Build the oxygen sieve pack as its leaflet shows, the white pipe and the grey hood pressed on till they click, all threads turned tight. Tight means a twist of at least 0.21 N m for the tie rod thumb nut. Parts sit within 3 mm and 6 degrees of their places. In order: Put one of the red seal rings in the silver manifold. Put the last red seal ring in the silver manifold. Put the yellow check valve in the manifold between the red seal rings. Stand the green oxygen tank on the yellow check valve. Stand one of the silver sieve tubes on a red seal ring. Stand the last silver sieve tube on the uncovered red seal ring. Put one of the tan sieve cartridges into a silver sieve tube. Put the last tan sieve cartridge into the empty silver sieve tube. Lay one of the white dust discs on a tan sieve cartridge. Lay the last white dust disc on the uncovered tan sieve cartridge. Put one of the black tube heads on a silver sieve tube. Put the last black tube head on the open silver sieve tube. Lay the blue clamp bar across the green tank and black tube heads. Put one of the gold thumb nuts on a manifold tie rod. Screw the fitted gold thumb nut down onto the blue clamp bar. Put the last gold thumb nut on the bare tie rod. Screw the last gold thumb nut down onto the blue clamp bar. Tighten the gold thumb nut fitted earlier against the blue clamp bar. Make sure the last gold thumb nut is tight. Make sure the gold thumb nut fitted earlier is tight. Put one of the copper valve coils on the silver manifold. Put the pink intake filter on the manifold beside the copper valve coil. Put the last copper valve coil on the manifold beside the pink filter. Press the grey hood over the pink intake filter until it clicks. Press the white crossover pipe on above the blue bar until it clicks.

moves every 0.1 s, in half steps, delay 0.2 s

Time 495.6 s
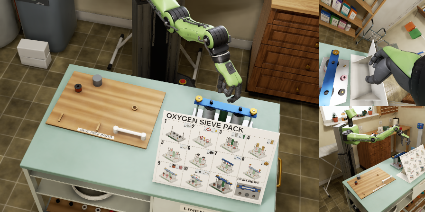C551 R566800503486598488567500426037t515521624i524573626m507573625r490540566e524781584

R496500500 B500500441
B500500433
B500500427
B500500423
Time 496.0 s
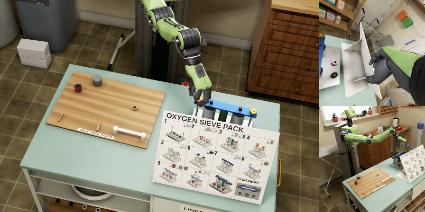C551 R534800498484598490554500416037t515521624i524573626m507573625r490540566e506782585

B500500420
B500500419
B500500420
B500500423
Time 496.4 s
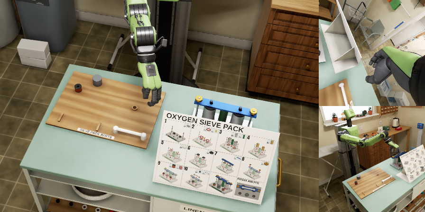C551 R489800501483598494533500406037t515521624i524573626m507573625r490540566e483782591

B500500428
B500500434
B500500442
B500500451
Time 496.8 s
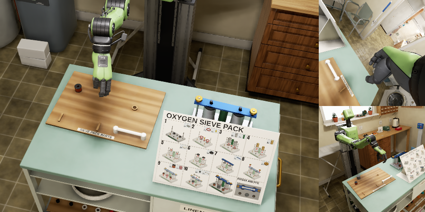C551 R450800512482598498512500401037t515521624i524573626m507573625r490540566e463782602

B499500462
R501500498 B499500473
R503500499 B500500485
R503498497
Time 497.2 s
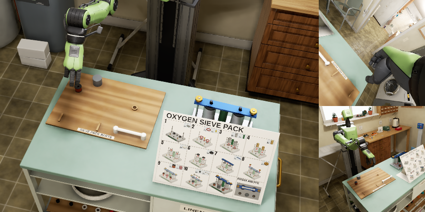C551 R429800522482598500500500400037t515521624i524573626m507573625r490540566e453782610

hold
hold
hold
hold
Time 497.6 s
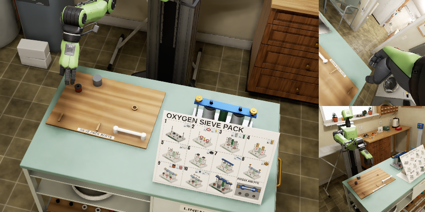C551 R428800522482598500499500400037t515521624i524573626m507573625r490540566e452782610

R500500500
hold
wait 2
R500504511t500498500i500501500m500502500
R498512521
